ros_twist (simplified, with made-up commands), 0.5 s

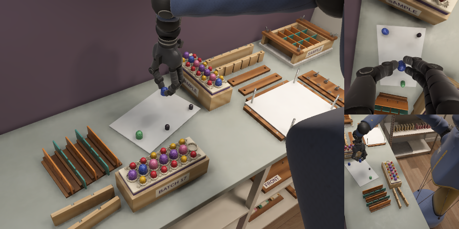R 862 61 134, 1 0 -100, -76 -65 -1, 12, tips 0 -19 176, 15 13 177, -15 19 178. Camera -24 235 866, 70 -16 -69, -18 -98 4

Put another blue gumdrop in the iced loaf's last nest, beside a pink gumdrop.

twist: {linear: {x: -0.270, y: -0.050, z: 0.045}, angular: {x: 0.00, y: 0.00, z: 0.00}}
gripper: {position: 0.000}
thumb: {thumb_x: 0.000, thumb_y: 0.000, thumb_z: 0.000}
index: {index_x: 0.000, index_y: 0.000, index_z: 0.000}
middle: {middle_x: 0.000, middle_y: 0.000, middle_z: 0.000}
